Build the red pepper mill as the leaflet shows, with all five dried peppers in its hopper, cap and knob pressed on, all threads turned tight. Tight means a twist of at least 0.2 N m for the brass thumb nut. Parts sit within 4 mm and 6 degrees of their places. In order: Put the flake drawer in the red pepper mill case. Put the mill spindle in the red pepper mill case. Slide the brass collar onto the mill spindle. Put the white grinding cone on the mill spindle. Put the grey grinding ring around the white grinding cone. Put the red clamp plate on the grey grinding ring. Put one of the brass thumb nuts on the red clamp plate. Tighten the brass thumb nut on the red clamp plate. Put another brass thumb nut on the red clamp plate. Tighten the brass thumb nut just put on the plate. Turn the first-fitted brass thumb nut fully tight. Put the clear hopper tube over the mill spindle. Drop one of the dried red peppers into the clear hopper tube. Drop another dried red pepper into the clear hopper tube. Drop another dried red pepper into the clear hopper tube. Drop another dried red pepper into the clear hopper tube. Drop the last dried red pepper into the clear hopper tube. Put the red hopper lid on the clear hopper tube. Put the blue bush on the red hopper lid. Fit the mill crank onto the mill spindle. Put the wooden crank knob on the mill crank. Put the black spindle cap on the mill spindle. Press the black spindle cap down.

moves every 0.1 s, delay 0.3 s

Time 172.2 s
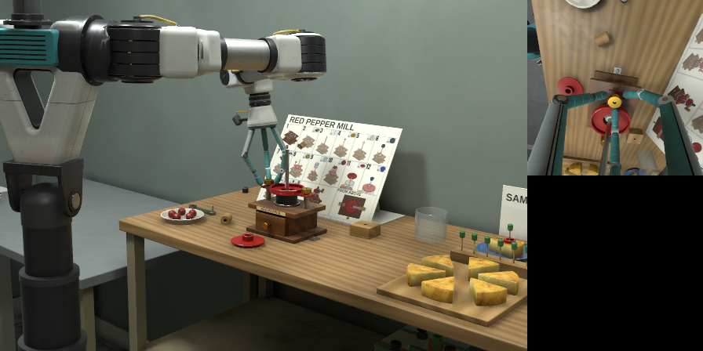C513 R506610726512599490583496556035t500477699i521512700m479512699e521521646

R498500501492430507500
R499499499492430507500m501500500
R499498498492431507500m500499500e500500501
R500498498492431507500
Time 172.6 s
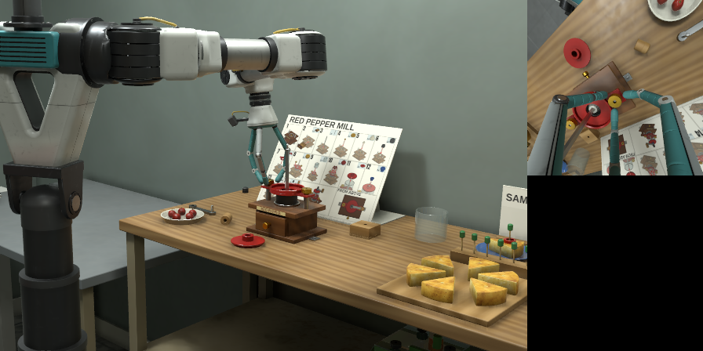C513 R506610726511599490518508598035t500477699i521512700m479512699e521520646

R499499499492431507500e500496500
R498498499492431507500
R498498499492431507500
R498498499492431507500
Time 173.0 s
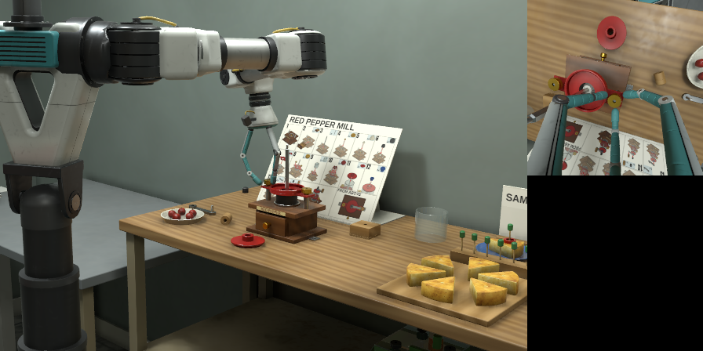C513 R506610726512599490442515580035t500477699i521512700m480512700e521520646

R499499499492431507500e500500500
R499499499492431507500
R499499499492431507500
R498499499492431507500
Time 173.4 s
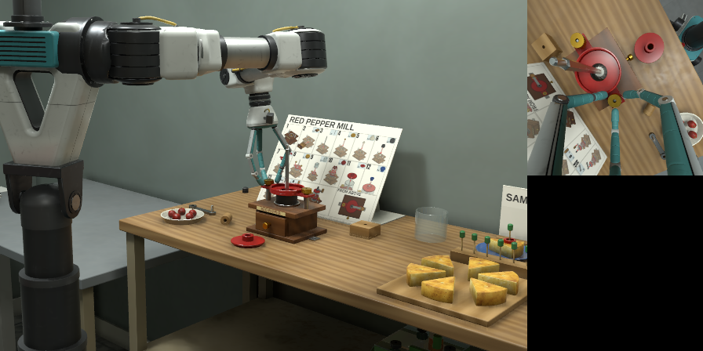C513 R505610726512599490402513514035t500477699i521512700m480512700e521520646

R498498500492431507500
R499498500492431507500
R499499499493442506500i502498500
R499499499495463504500e499496502
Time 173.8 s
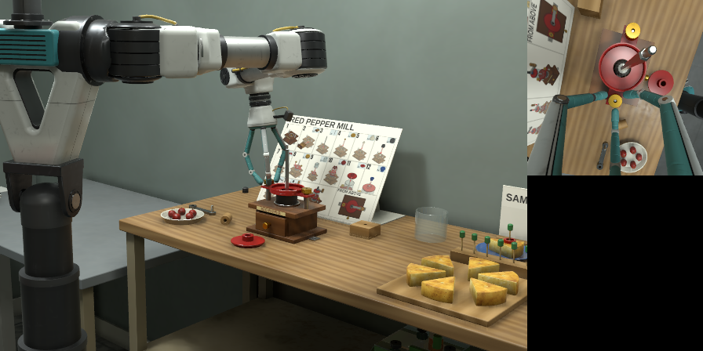C513 R506610726512599490421503439035t500477699i520513699m480512700e521520646

hold
hold
hold
hold
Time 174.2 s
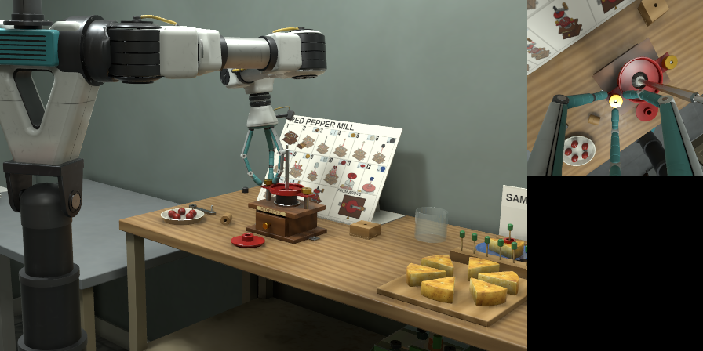C513 R506610726511599489476492403034t500477699i521512699m480512700e521520646

R498498499t500502500i498499500m503498500
Rt500504500i496498500m504497500
Rm504497500
R499499499501504499500t500504500i496498500m504498500
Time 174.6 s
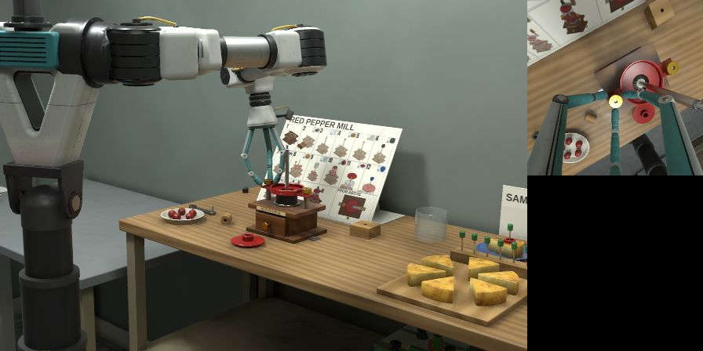C513 R506610726511599489481491402034t500477699i521511699m480512700e521519647

R499499499503522497500t500504500i496498500m504498500
R499499499506544495500t500504500i500501500m501500500
R499499499507560494500t500501499i496499499m504497498e500500501
R499500499508567493500t500505498i490496497m509493496
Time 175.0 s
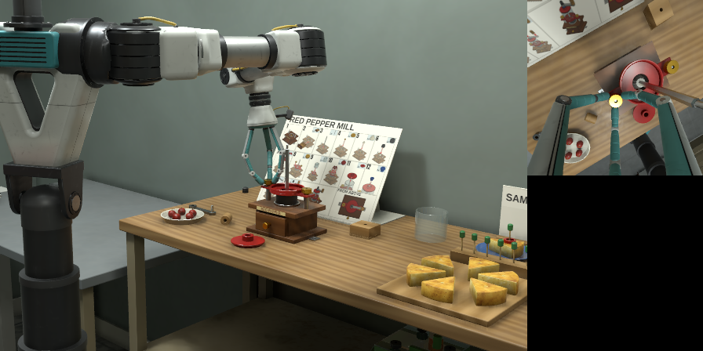C513 R506610726512599489478492403025t500481699i517509699m484509700e521519647

R499499499508569492500t500508497i486494496m512491495
R499499499508570492500
R499499499508570492500t500509497i488495496m511493496e500502500
R499499499509570492500
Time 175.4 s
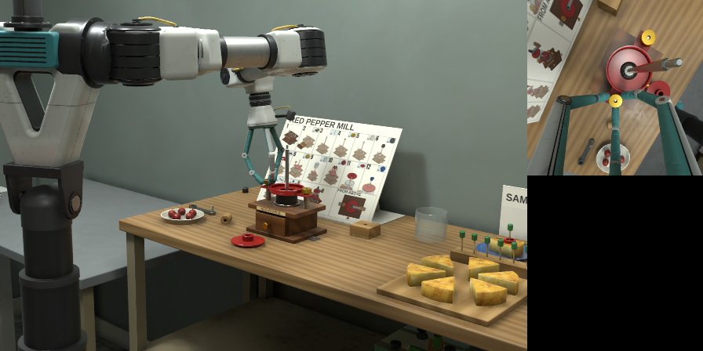C513 R506610726511599489423502436023t500482699i517508699m486509699e521519647

R499498499509570492500
R498498499509570492500i489496497e500502501
R498498499508570493500
R498499499508570493500
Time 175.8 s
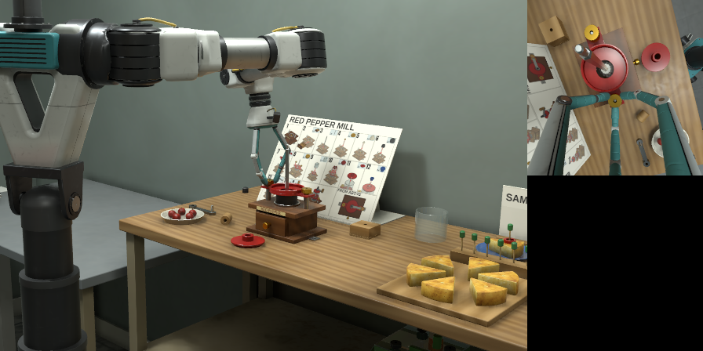C513 R506610726512599489401513511022t500482699i516508699m486508699e521519646

R498499499508570493500e500502500
R498499499508570492500
R498499500508571492500i490496497m511492496
R498499500508571492500e500502499
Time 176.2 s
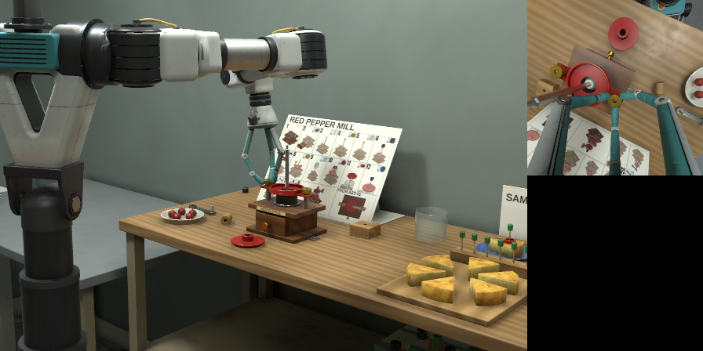C513 R506610726511599489441515579022t500482699i515508698m485508699e521520646

R498498499508570492500
R498498499508570492500i492495498m513493495
R499498499508570492500e500502500
R499498500509570492500
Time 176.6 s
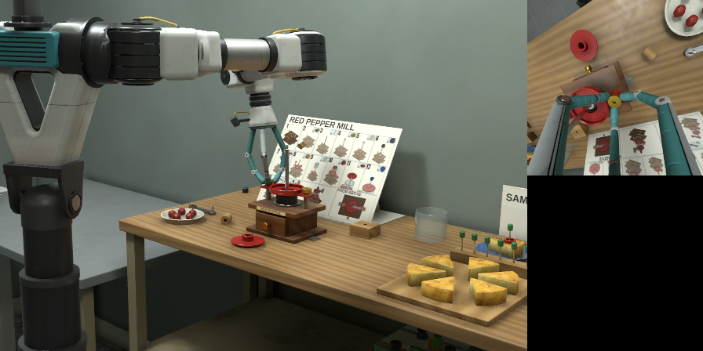C513 R506610726511599489518509598022t500482699i514508698m484508699e521521646

R498498500509570492500
R498499500508570492500e500502499
R498499500508570492500m511491496
R498499500508571492500
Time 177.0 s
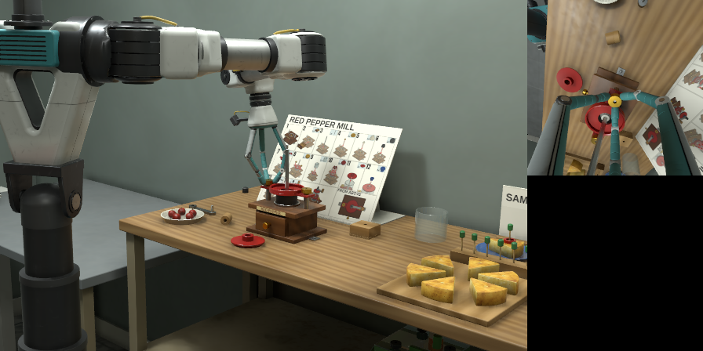C513 R506610726511599489583496555021t500483698i515508698m485509699e521521646

R498499500508571492500e500502500
R499499500508567493500
R499499500506548494500t500506499i490493497m512490495
hold
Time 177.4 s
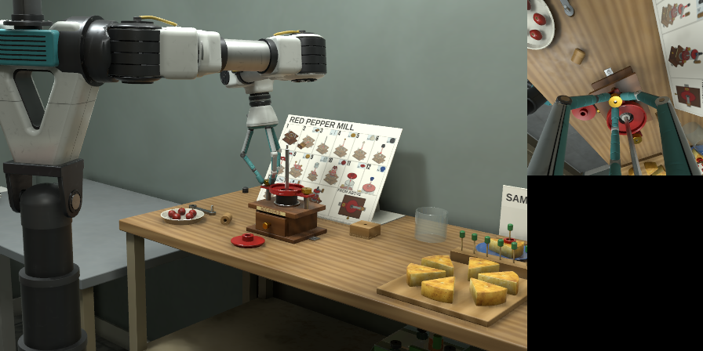C513 R505610726511599489597486478022t500484698i515509699m485509700e521522646

R499499499501510498500
hold
R499499499500501500500
hold
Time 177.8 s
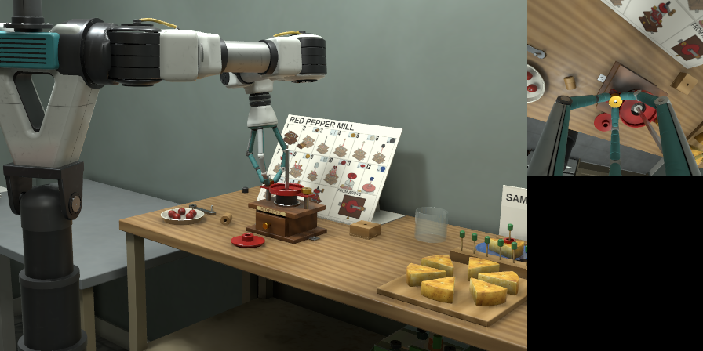C513 R506610726512599490572484433022t500483698i515509699m485509700e521522646

Rt500504499i495497498m506495498
R498498500t500501500i500501500m499500500
Rt500499500i501501500m499501500
Rt500498500i501501500m498501500
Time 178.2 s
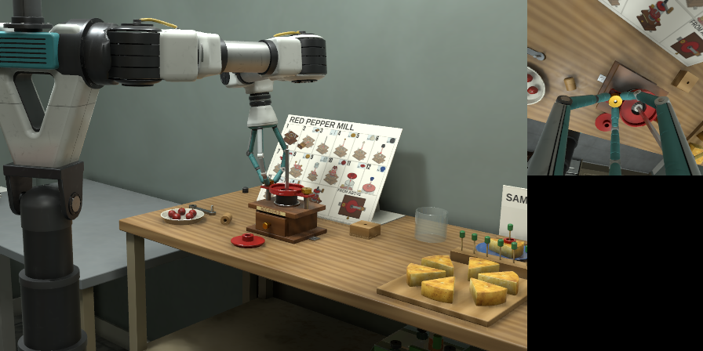C513 R506610726511599490571485432022t500483698i515509699m485509700e521522646

R499499499499489501500t500497500i502500500
R499499499496468503500t500497500i502501500m498501500
R499499499494450505500i503501500m498501500e499498502
R498499499493439506500m497501500
R498499499493436507500t500498501i502501500
